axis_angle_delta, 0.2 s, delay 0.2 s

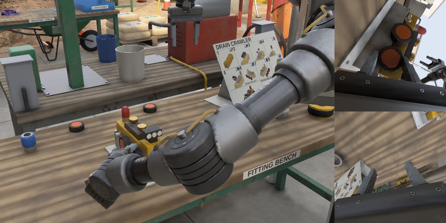R 499 -149 1153, 0 0 -100, 87 50 0, 68. L 555 221 896, 4 -98 -19, 19 -18 97, 55. Base. Camera 208 1019 1448, 27 -87 -42, -96 -29 -1

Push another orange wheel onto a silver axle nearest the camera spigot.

right position: -0.2 -0.3 0.1; rotation: 0.77 -0.63 0.01 0.1
left position: -1.4 -1.7 0.0; rotation: -0.06 0.23 -0.97 0.9; gripper: 4.5
